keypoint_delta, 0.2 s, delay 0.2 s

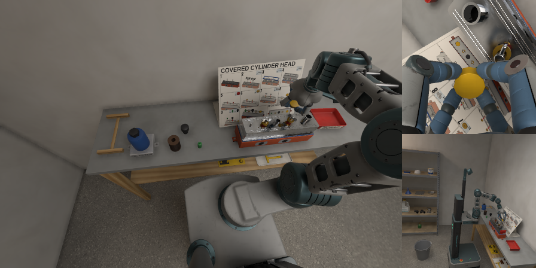R 402 492 464, 22 91 36, -95 28 -14, 34, tips 0 -26 156, 27 0 156, 0 27 157, -26 0 156. Base. Head -10 58. Camera 697, 0 85 53, 100 0 0

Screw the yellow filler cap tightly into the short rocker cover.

R589496508454530446482509436t500518492i473500486m500471485r525500487 B500500500
